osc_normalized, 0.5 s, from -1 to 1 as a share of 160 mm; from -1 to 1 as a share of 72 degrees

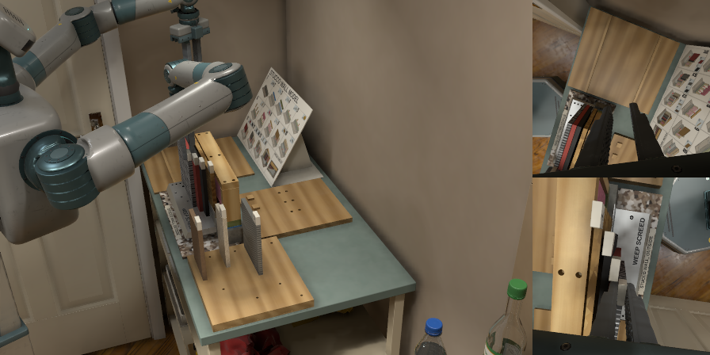R 562 126 230, 0 0 -100, -94 35 0, 11. L 753 366 373, 0 0 -100, 99 16 0, 26. Base. Camera -294 -1380 1146, 52 69 -51, 78 -62 -4

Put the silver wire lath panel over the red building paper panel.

[0.000, -0.001, -0.002, -0.004, 0.004, 0.001, 0.65, 0.000, 0.000, 0.000, 0.000, 0.000, 0.000, 0.59, 0.000, 0.000, 0.000]
